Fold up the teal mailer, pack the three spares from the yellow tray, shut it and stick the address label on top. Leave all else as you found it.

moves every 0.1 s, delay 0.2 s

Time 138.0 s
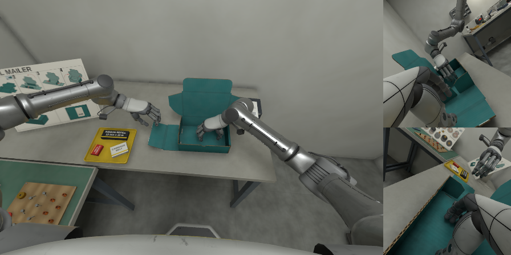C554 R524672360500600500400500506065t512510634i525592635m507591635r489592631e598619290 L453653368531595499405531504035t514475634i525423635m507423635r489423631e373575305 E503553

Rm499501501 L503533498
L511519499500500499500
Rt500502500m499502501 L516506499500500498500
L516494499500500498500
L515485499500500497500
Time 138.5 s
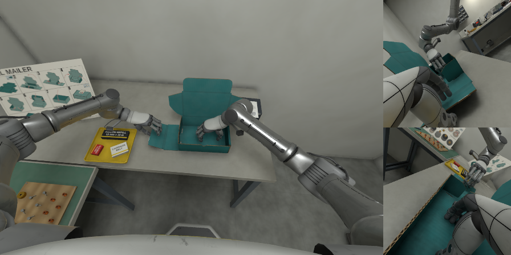C553 R523673361500600500400500506066t512509634i525591635m507590635r489592631e598620290 L455671368536593497407536506035t514475634i525423635m507423635r489423631e381591305 E503553

Rm499503501 L514481499
L513479498
Rt500502500 L513478499500500499500e497489504
Rt500503499 L514477499500500497500e499490505
L516476499499500497500
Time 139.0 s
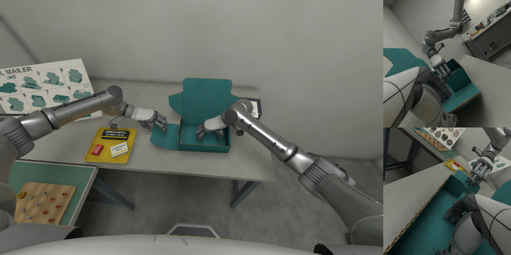C553 R524673361500600500400500506066t512509634i525592635m506591635r489592631e598620290 L462662367539592498408539506036t514476634i525423635m507423635r489423631e380589306 E503553

L519475499499500497500t500499499
L523476499500500499500t500498499
L526478498500500501500
Rt500503501i500500501 L529482498500500502500e507487513
L531485498t501497500e510490514
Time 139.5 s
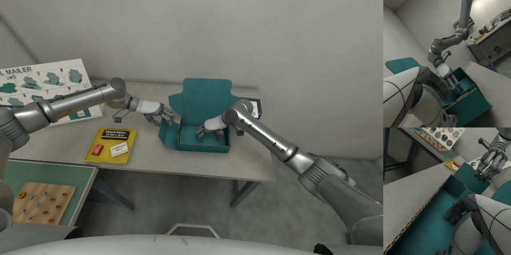C553 R524674361499600500400499505066t512509633i525592635m506592635r489592631e598620290 L472650367542591497410542506037t514477634i525423635m507423635r489423631e380584308 E503553

Rt500504501 L532489498501500502500e513492515
Rm500502501 L533493497501500503500e516492517
L534497497500500503500t500497500e519493518
L533500498500500504500e522493519
Ri500500499m500501501 L530503498501500504500e521494517
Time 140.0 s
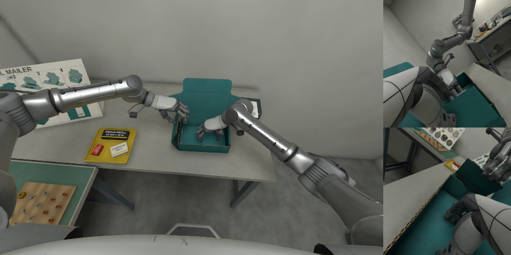C553 R524673361499600500400499506066t512510634i525592636m506592635r489592631e598620290 L489644366538593497408538506036t514475634i525423635m507423635r489423631e385577316 E503553

L520503498501500503500
L496498499
L470493501500500499500t500499499
R500506498m500500501 L450496502500500496500e471505477
L439501503499500494500t500501500
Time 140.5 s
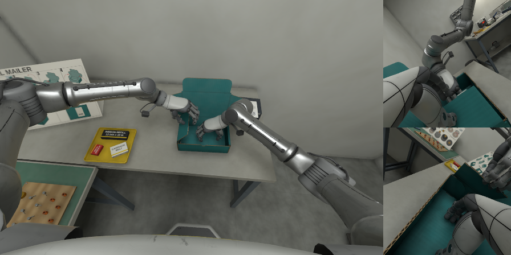C553 R523673361499600501400499506066t512511634i525592635m506593635r489592631e597620290 L495644365533594498406533506034t515474634i525423635m507423635r489423631e391574322 E503553

L435504504499500494500
L436504505499500495500t500501500e477510473
L440500505500500499500t500501500e482499482
L447496505500500502500e486492488
L459500503500500503500e491494493
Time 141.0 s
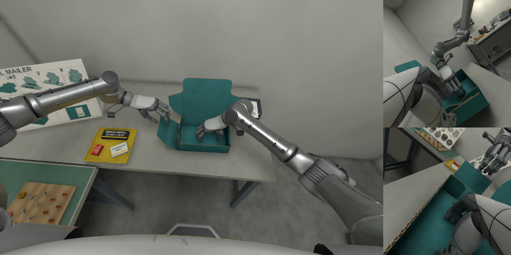C553 R524673361499600501400499506066t512510634i525592635m506592635r489592631e598620290 L463644367541591498409541506035t514474634i525423635m507423635r489423631e376578307 E503553

Rm501500501 L472504502500500503500
L486504501
hold
L501500499
hold
